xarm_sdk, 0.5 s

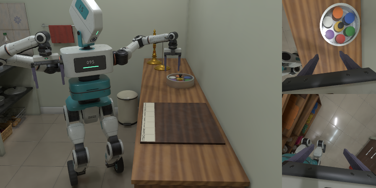R 300 -261 1024, 0 0 -100, 0 -100 0, 128. L 58 649 929, 0 0 -100, 43 90 0, 90. Base. Camera 1693 -283 1491, -86 35 -38, 38 92 -1
right.set_servo_cartesian([300.4, -261.0, 1024.0, -179.9, -0.1, -0.1])
right.set_gripper_position(850)
left.set_servo_cartesian([58.5, 648.9, 928.6, 179.9, 0.0, 154.6])
left.set_gripper_position(599)
base.move(0.0, 0.0, 0.0)

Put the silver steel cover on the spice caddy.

finish()
